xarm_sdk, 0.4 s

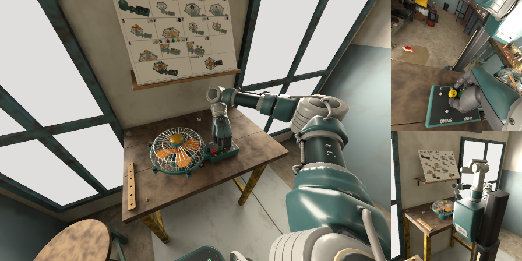R 394 -295 61, -7 -16 -98, -93 37 1, 14, tips 15 26 125, 15 68 126, 6 43 72, -10 41 65, -21 39 59. Base. Head -21 43. Camera 70 -34 494, 71 -26 -66, -36 -93 -2
arm.set_servo_cartesian([394.1, -295.0, 60.9, 179.6, -10.1, -111.9])
arm.set_gripper_position(128)
arm.move_thumb(14.9, 26.0, 124.5)
arm.move_index(15.3, 67.8, 125.6)
arm.move_middle(6.5, 43.3, 72.4)
arm.move_ring(-9.8, 40.5, 65.5)
arm.move_little(-21.2, 39.2, 58.7)
base.move(0.0, 0.0, 0.0)
head.move(-20.8, 43.5)

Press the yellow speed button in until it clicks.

arm.set_servo_cartesian([375.9, -288.6, 69.8, 179.2, -10.0, -112.0])
arm.set_gripper_position(131)
arm.move_thumb(14.7, 26.2, 124.5)
arm.move_index(15.4, 67.6, 125.5)
arm.move_middle(5.7, 43.3, 73.3)
arm.move_ring(-9.9, 40.5, 65.7)
arm.move_little(-20.8, 39.3, 59.0)
